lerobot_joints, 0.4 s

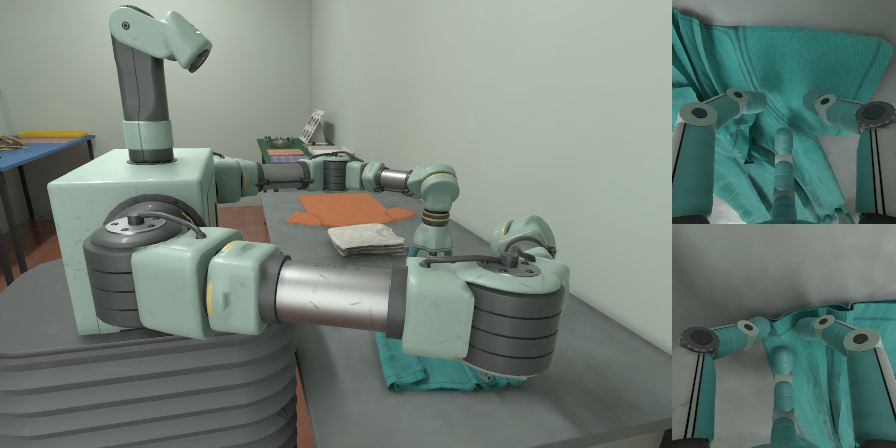R joints 90 29 -96 83 -121 102 68, 565 -162 16, 0 0 -100, -70 71 0, 26, tips 0 -23 146, 18 10 146, -18 10 146. L joints 86 25 -85 79 -131 113 22, 577 141 36, -1 0 -100, 99 10 -1, 36, tips 0 27 146, 22 -13 145, -21 -12 145. Torso joints 259. Base. Camera 153 -646 473, 22 92 -32, 97 -23 2
{"right_j1.pos": 90.1, "right_j2.pos": 29.1, "right_j3.pos": -95.7, "right_j4.pos": 83.3, "right_j5.pos": -121.0, "right_j6.pos": 101.5, "right_j7.pos": 68.1, "right_grip.pos": 19, "right_thumb_x.pos": 0.0, "right_thumb_y.pos": -22.7, "right_thumb_z.pos": 146.1, "right_index_x.pos": 18.0, "right_index_y.pos": 10.3, "right_index_z.pos": 145.7, "right_middle_x.pos": -17.7, "right_middle_y.pos": 9.6, "right_middle_z.pos": 145.9, "left_j1.pos": 86.2, "left_j2.pos": 25.2, "left_j3.pos": -84.8, "left_j4.pos": 78.5, "left_j5.pos": -131.2, "left_j6.pos": 113.4, "left_j7.pos": 21.5, "left_grip.pos": 25, "left_thumb_x.pos": 0.0, "left_thumb_y.pos": 27.3, "left_thumb_z.pos": 145.9, "left_index_x.pos": 22.5, "left_index_y.pos": -12.6, "left_index_z.pos": 145.4, "left_middle_x.pos": -21.4, "left_middle_y.pos": -12.4, "left_middle_z.pos": 145.4, "t1.pos": 258.8, "forward.pos": 0.0, "left.pos": 0.0, "turn_left.pos": 0.0}

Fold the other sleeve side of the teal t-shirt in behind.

{"right_j1.pos": 90.0, "right_j2.pos": 29.1, "right_j3.pos": -95.8, "right_j4.pos": 83.2, "right_j5.pos": -121.0, "right_j6.pos": 101.4, "right_j7.pos": 68.2, "right_grip.pos": 20, "right_thumb_x.pos": 0.0, "right_thumb_y.pos": -22.4, "right_thumb_z.pos": 145.3, "right_index_x.pos": 18.3, "right_index_y.pos": 10.3, "right_index_z.pos": 145.8, "right_middle_x.pos": -18.6, "right_middle_y.pos": 10.3, "right_middle_z.pos": 146.0, "left_j1.pos": 87.5, "left_j2.pos": 18.1, "left_j3.pos": -86.0, "left_j4.pos": 60.2, "left_j5.pos": -130.4, "left_j6.pos": 111.8, "left_j7.pos": 16.2, "left_grip.pos": 27, "left_thumb_x.pos": 0.0, "left_thumb_y.pos": 27.9, "left_thumb_z.pos": 146.1, "left_index_x.pos": 23.7, "left_index_y.pos": -13.4, "left_index_z.pos": 147.0, "left_middle_x.pos": -24.1, "left_middle_y.pos": -14.4, "left_middle_z.pos": 146.3, "t1.pos": 258.7, "forward.pos": 0.0, "left.pos": 0.0, "turn_left.pos": 0.0}
